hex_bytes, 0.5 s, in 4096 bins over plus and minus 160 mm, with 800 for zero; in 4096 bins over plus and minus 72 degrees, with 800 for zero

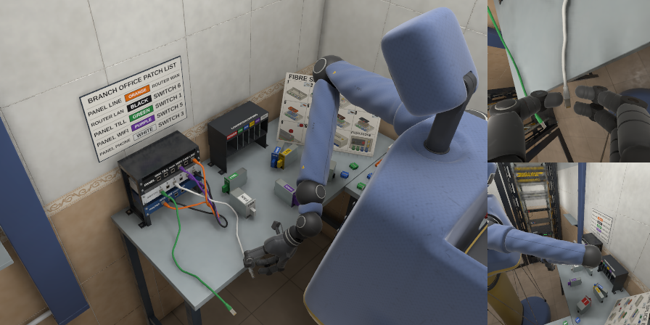R 42 1193 803, -60 80 -3, 78 59 22, 17, tips 0 -21 158, 15 19 160, -15 19 160. Base. Camera 1205, 0 67 74, 100 -1 0

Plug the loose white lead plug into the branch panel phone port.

84280B82B8FA800881E26800800800800800800800800800800800800
